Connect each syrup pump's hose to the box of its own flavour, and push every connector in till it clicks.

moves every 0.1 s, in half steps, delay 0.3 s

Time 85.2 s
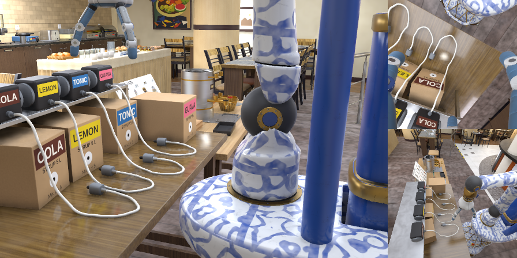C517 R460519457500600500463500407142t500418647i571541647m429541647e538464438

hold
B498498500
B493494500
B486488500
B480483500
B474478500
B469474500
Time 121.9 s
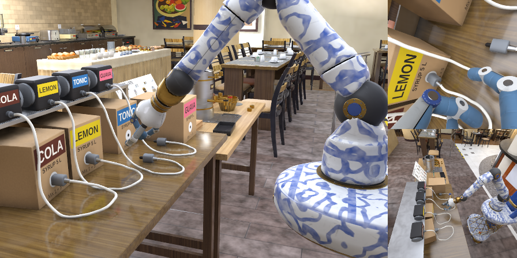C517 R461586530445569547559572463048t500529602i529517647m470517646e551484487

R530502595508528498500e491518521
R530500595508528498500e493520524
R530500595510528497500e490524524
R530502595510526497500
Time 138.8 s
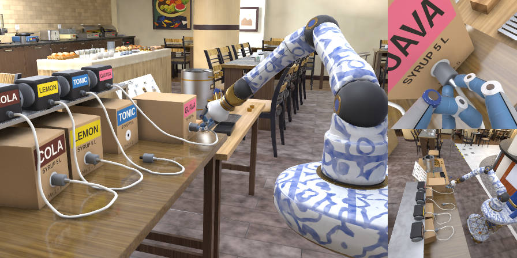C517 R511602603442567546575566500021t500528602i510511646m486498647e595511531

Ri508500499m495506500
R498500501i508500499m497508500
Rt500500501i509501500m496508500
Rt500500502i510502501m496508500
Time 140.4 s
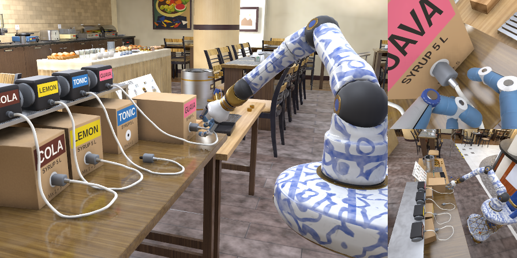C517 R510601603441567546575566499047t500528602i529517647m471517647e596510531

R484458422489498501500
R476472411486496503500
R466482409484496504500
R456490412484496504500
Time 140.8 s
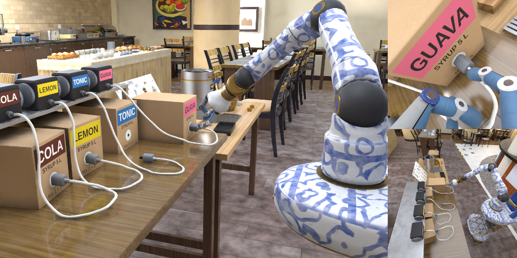C517 R509589590440568543574567498047t500528602i529517647m470517647e596497523

R445494416482494505500
R439496419482494505500
R434498422484496504500
R432500426484496504500
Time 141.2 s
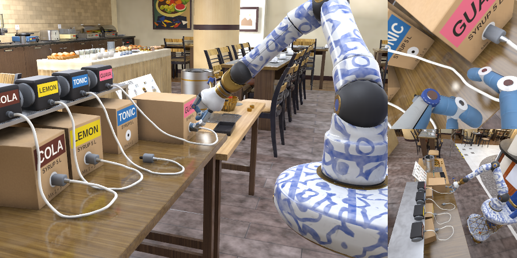C517 R499587571437570534572569492047t500528602i529517647m470517647e593492518

R433504428484496504500
R439512431485496506500
R449530437489496504500
R463544450492496502500
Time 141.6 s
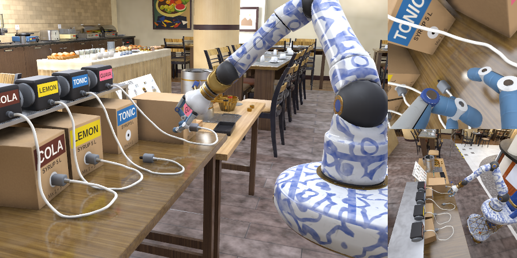C517 R485587555434571524570570486047t500528603i529517647m470517647e584490516

R476544465495498503500
R488536479
R498520492
hold
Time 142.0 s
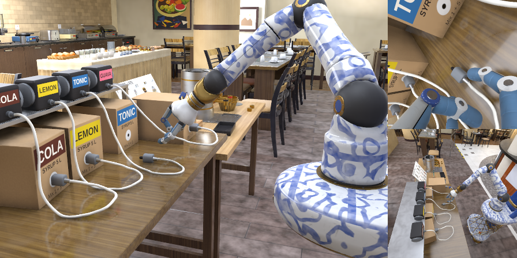C517 R476595543432571518569571482047t500528602i529517647m470517647e582500523

hold
hold
R480512502500498500500
R463526502502496499500
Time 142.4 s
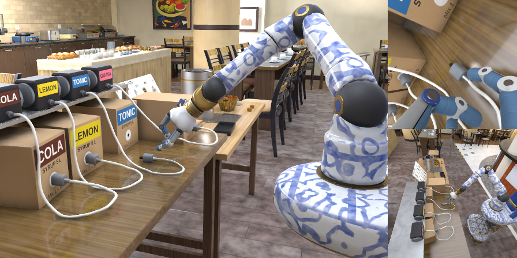C517 R476598542431571517568571482047t500528603i529517647m470517647e583504526

R456540504502494499500
R462546505500494500500
R475542505
R488534502
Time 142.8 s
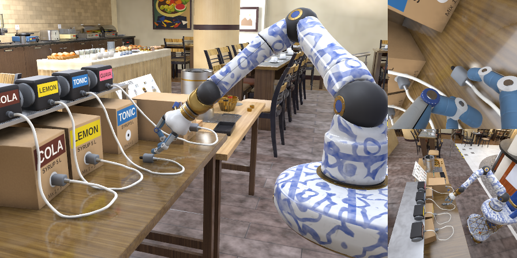C517 R469603543431571516569571485047t500528602i529517647m470517647e576508527

R496518500
hold
hold
hold
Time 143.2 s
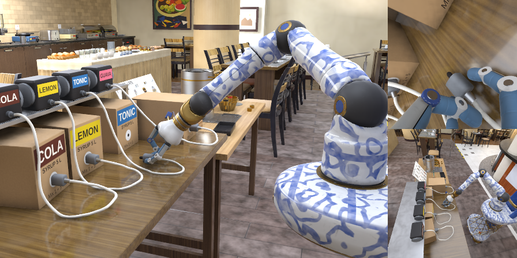C517 R466610543431571515569571485047t500528602i529517647m470517647e573515530

Ri492496500m508496500
Ri494497502m506497502
Ri494497502m506497502
Ri494496501m506497501
Ri493496500m508496500
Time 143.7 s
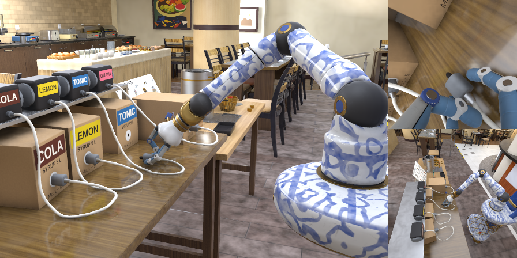C517 R466610543431571515569571485041t500528603i525515647m475514648e573516530

Ri492495499m509495499
Ri492495499m509495498
Ri491496499m510495498
Ri490497498m511496497
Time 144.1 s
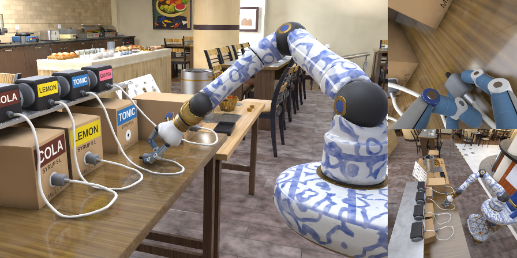C517 R466610543431571515569571485033t500528602i520511649m480511649e573516530

Ri489498497m510497497
Rm510498497
hold
R500496500
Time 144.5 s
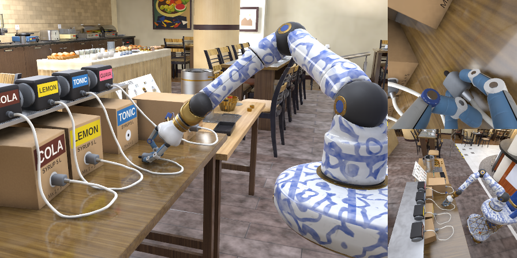C517 R466610543431571515569571485031t500528603i520509650m481508650e573516530

R499478503
R495462507502500499500
R488462520513504495500
R482474533523506492500
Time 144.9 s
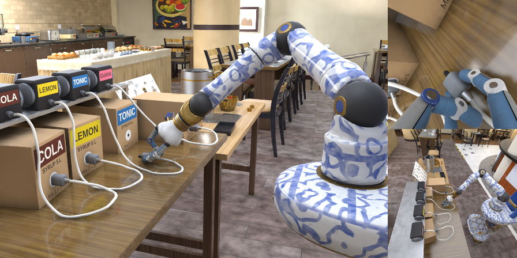C517 R465607544431571515569571485031t500528602i520509650m481508650e572514529

R476484539529506491500e461488476
R475490541531508490500e460500481
R474494544531510490500
R477498545531510490500
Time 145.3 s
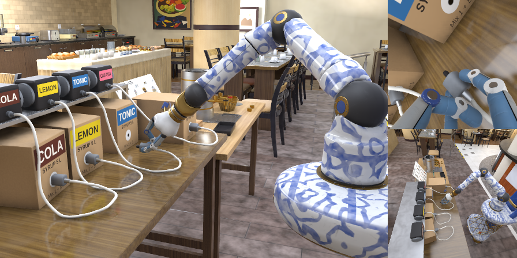C517 R461602551435571529573569495031t500528602i520509650m480508650e566507523

R477498545531508490500
R480500546529508491500
R485502547527508492500
R489504550526506493500
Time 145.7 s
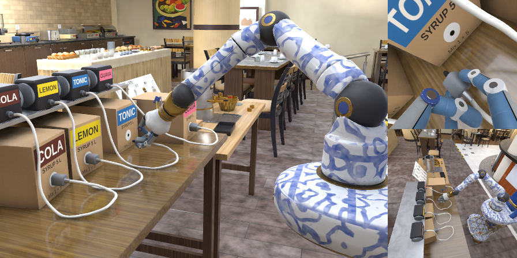C517 R456601562443567548578563505031t500528603i520509650m480508650e556509519

R494504547516504496500
R496504539
R499502523
R500500509
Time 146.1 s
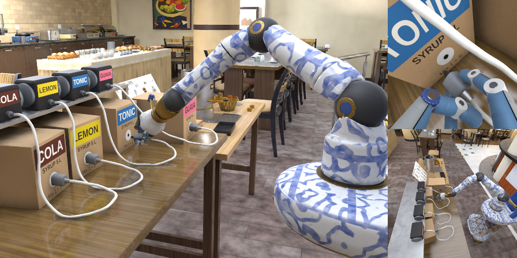C517 R454602572447562559581558511031t500528602i520509650m480508650e550514517

hold
hold
R492498502e498506501
R486496503499500498500e492508498
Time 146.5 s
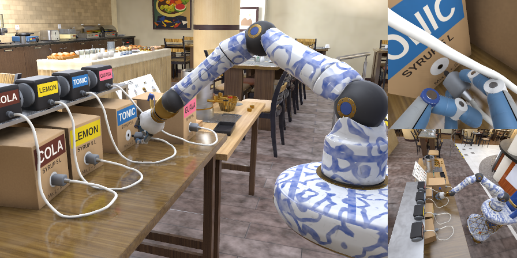C517 R454602574448561559580558511031t500528603i520509650m480508650e550515518

R490496503
hold
hold
hold
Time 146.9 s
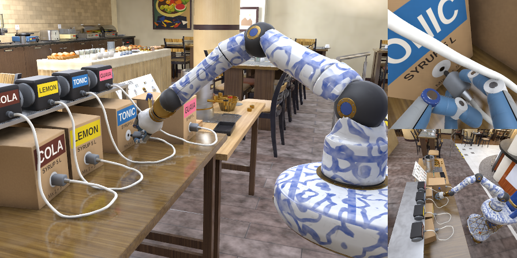C517 R452601575448562559581558511031t500528602i520509650m480508650e549516517

R494500501
R489502501
R489502501
R494500501
R495498503
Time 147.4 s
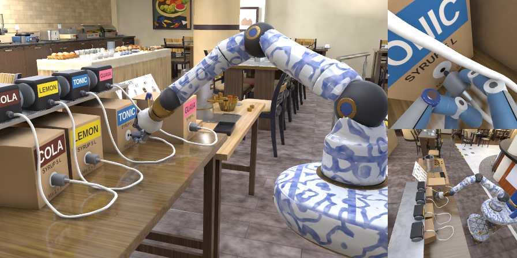C517 R452601575448562559581558511031t500528603i520509650m480508650e548517517

R493498504
R491498505
R487496505
R484496504
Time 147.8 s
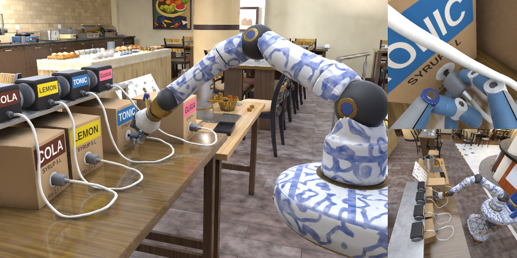C517 R450602575448562559581558511031t500528602i520509650m480508650e546518517

R484498504
R489500504
hold
hold
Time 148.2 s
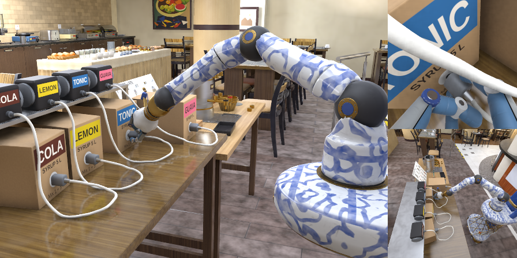C517 R448601576448562559581557510032t500528602i519511650m480511650e545519516

hold
Ri508504500m492505500
Ri507504499
hold
